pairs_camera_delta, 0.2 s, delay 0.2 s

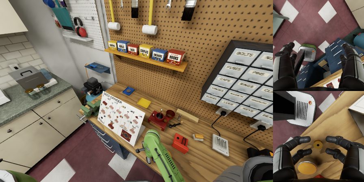R 83 446 664, -1 75 66, -27 -64 72, 35, tips 19 -26 130, 18 25 130, -18 26 130, -18 -26 130. L -672 388 393, 0 75 66, -19 -65 73, 126, tips 18 74 147, 18 -74 147, -18 -74 147, -18 74 147. Base. Head -2 42. Camera 803, 0 -75 -66

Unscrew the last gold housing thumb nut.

R: position x=+21 y=-71 z=+9 rotation rx=+0.1 ry=-10.7 rz=-9.2 grip=-6 thumb thumb_x=+0 thumb_y=+3 thumb_z=-1 index index_x=+0 index_y=-6 index_z=-1 middle middle_x=+0 middle_y=-6 middle_z=-1 ring ring_x=+0 ring_y=+6 ring_z=-1 | L: position x=+0 y=+0 z=+0 | base forward=+0 left=+0 turn_left=+0.0
